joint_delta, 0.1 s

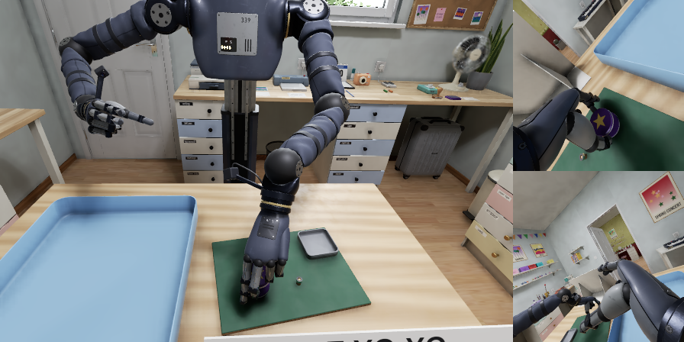R joints -3 70 -27 115 36 26 85, 468 -207 277, 23 96 -17, 89 -14 44, 96, tips 15 -12 123, 24 105 124, 6 106 125, -10 40 66, -21 39 60. L joints 49 11 -51 57 30 -53 20, 691 75 48, 0 0 -100, -96 28 0, 66, tips 15 -10 125, 24 -102 126, 6 -80 126, -10 -40 66, -21 -39 60. Torso joints 772. Base. Camera 1038 57 504, -85 2 -52, 0 100 4

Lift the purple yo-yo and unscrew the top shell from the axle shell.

Rt500500500r500500500l500499500 L500500500500500500500495t500498500i500498500m500503500r500499500l500499500 B500500500
